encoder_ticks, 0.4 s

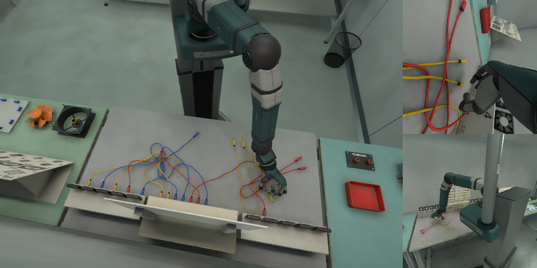R joints -17 76 87 -33 -56, 677 168 35, 53 -36 -77, 53 85 -4, 17, tips 17 25 106, 17 70 108, 7 44 74. Torso joints 867. Base. Camera 790 -132 943, -44 6 -90, 17 98 -1
1855,2912,3035,1672,1416,17,17,25,106,17,70,108,7,44,74,867,0,0,2048

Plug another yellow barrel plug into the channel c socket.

1852,2950,2981,1687,1413,17,17,24,107,17,70,108,7,44,74,867,0,0,2048
